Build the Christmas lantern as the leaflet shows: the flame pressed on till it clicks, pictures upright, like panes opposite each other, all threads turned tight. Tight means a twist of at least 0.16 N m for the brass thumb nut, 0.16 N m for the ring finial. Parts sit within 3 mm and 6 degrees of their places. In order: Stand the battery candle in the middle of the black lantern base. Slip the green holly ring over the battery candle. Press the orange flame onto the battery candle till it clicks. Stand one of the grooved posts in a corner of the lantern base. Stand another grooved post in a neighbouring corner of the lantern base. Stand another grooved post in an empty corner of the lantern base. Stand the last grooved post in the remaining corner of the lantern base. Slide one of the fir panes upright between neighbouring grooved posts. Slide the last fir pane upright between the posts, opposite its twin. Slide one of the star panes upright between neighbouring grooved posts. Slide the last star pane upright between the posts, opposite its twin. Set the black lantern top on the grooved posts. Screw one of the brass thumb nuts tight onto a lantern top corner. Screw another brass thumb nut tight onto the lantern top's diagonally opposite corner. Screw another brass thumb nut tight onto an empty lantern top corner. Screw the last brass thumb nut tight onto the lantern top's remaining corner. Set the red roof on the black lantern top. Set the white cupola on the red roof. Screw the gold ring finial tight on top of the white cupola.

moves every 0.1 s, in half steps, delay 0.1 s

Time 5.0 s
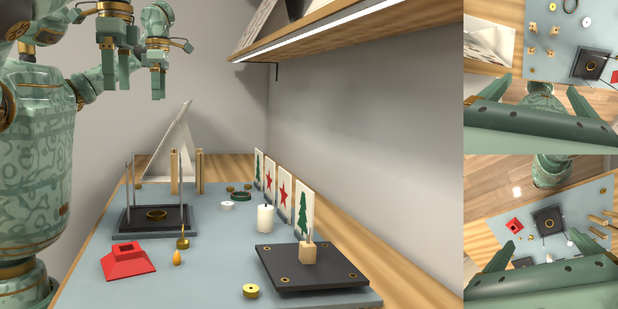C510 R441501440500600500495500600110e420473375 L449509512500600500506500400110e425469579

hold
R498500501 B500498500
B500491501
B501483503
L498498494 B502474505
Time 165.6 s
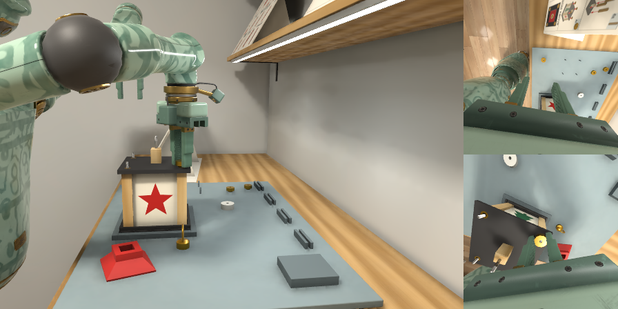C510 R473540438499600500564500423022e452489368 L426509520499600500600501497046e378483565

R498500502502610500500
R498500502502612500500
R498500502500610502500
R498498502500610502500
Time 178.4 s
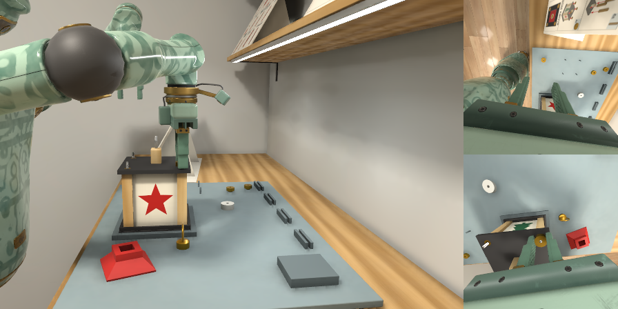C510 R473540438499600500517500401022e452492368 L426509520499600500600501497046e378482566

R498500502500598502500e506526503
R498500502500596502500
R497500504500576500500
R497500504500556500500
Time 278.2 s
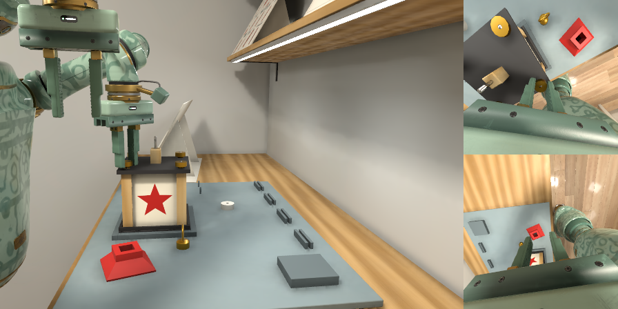C510 R448509371500600499403500474035e418485313 L446539433500600500442500419022e429476503

L498500500500440500500e504508503
L500498500500408500500
L500498502500392500500
L500498500500390500500
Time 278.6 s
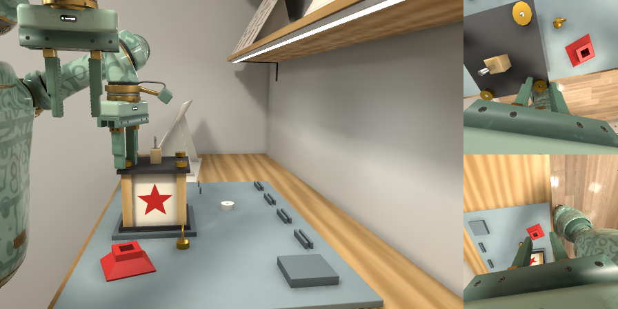C510 R448509371500600499403500474035e418485313 L446540433500600500481500402033e430477503

L500500500500390500500
L498500500500390500500
L498500502498390500500
L498498502500390500500
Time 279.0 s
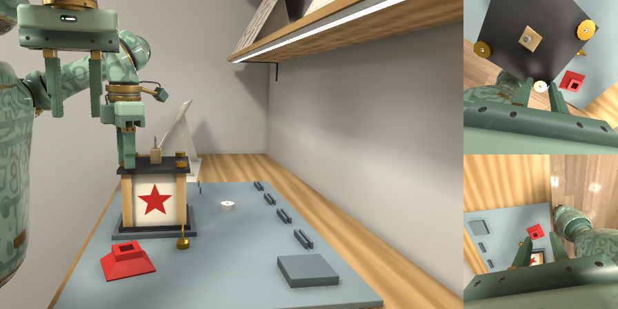C510 R448509371500600499403500474035e418485313 L446540433499600501560501420033e430478503

L498498502500390500500
L498500500500390500500e506514503
L500500500500390500500
L500500500500390500500
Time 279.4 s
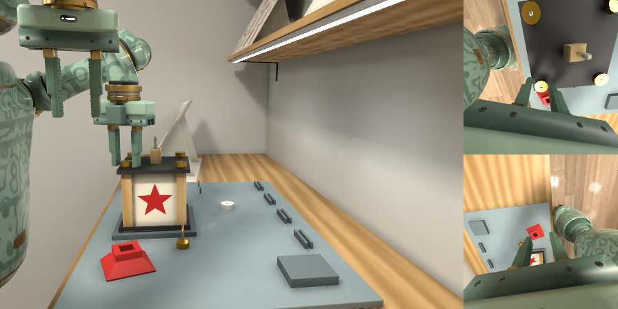C510 R448509371500600499403500474035e418485313 L446540433499600500599501490033e431480504

L498498500500390500500
L498498500500390500500
L498500502500390500500
L498500502500390500500
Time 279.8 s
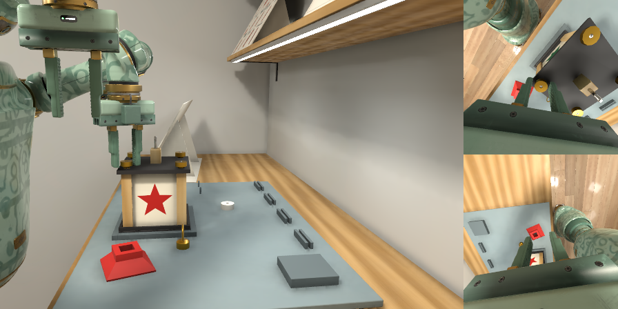C510 R448509371500600499403500474035e418485313 L446539433499600500574500567033e432482504

L498500500502390500500
L498498500502390500500e506520499
L498498498500390500500
L500500500500388500500
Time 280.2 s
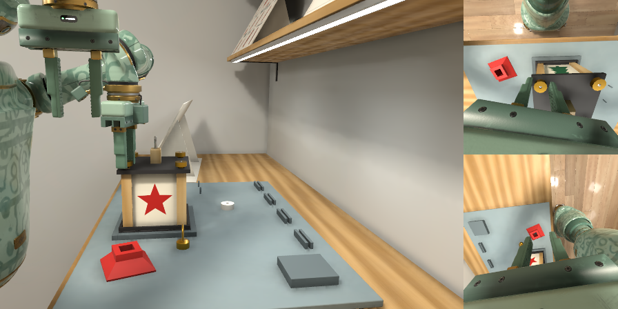C510 R448509371500600499403500474035e418485313 L446539433500600500501500600033e433485504

L500500500500390500500
L498500500500390500500
L498500500500390500500
L500500500500390500500
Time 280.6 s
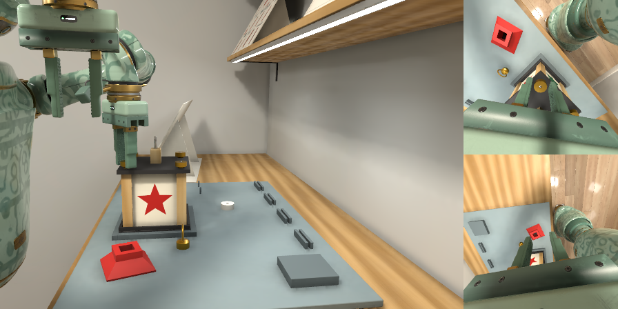C510 R448509371500600499403500474035e418485313 L446540433500600500426500568033e434489504

L500498500500390500500
L498500500500396502500
L498500500500436502500
L500498500500480500467
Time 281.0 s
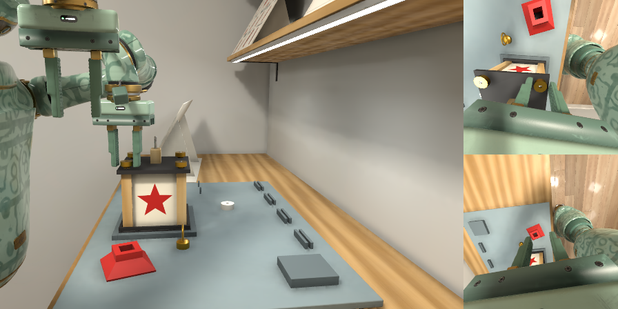C510 R448509371500600499403500474035e418485313 L446540433500600500400500493033e435492504

L498498500500506500500
L498500500500526500500
L496500499500560500500
L496500499500594500500
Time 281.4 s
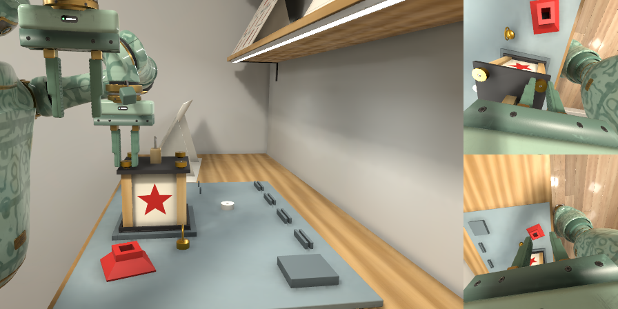C510 R448509371500600499403500474035e418485313 L446540433499600500400499492022e435492504

L496500499500608500500
L496500499500610498500
L496500499500610498500
L498500502500612500500
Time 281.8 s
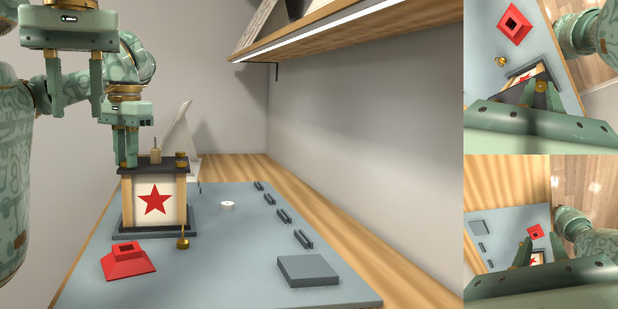C510 R448509371500600499403500474035e418485313 L446540433499600500421499562022e434488504

L498500502500612500500
L498500502498610500500
L498500500498610500500
L498500500498612498500
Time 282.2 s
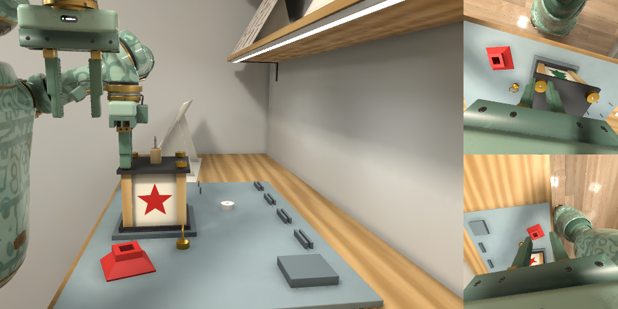C510 R448509371500600499403500474035e418485313 L446540433499600500483499598022e433484504

L498500500498612498500
L498500502500610500500e498494500
L498500502500610500500
L498500500500610500500
